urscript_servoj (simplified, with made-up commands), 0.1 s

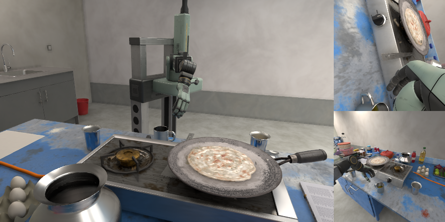R joints 46 91 28 28 -18 -60 -17, 381 -434 164, -39 -26 -89, 80 -58 -18, 57, tips 15 11 124, 21 83 126, 4 83 125, -12 83 122. Torso joints 670. Camera 1009 -1229 496, -62 72 -31, 75 66 1
servoj([0.8070, 1.5946, 0.028, 0.028, -0.3057, -1.0503, -0.2886])
rq_move(104)
set_thumb([0.015, 0.011, 0.124])
set_index([0.021, 0.083, 0.126])
set_middle([0.004, 0.083, 0.125])
set_ring([-0.012, 0.083, 0.122])
set_torso([0.670])

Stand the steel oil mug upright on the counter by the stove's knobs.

servoj([0.8110, 1.6866, 0.024, 0.024, -0.2980, -1.1547, -0.2453])
rq_move(103)
set_index([0.021, 0.082, 0.126])
